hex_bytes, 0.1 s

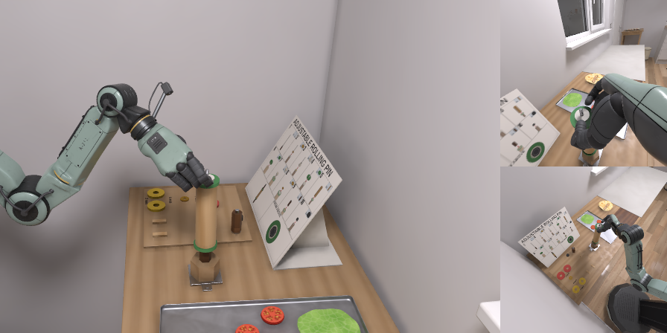R -68 558 1009, 62 74 26, 39 0 -92, 24, tips 22 26 128, 22 86 130, 8 53 89, -13 48 80. Camera 1643, 3 46 89, 100 -6 0

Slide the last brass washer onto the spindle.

7C97CE79980D7EB80CCD88007F3800800800800800800800800800800
